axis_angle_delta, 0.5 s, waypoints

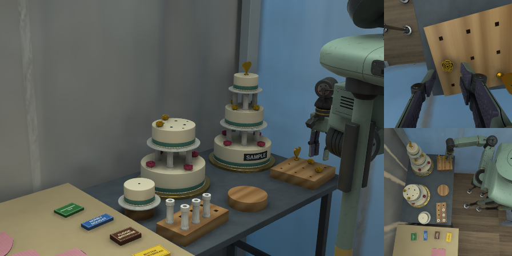R 554 -235 109, 0 0 -100, 100 8 0, 42. Base. Camera -648 1083 727, 81 -51 -30, -53 -85 2

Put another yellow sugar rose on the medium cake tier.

position: -0.1 0.1 -5.1; rotation: -0.71 0.63 -0.32 0.1
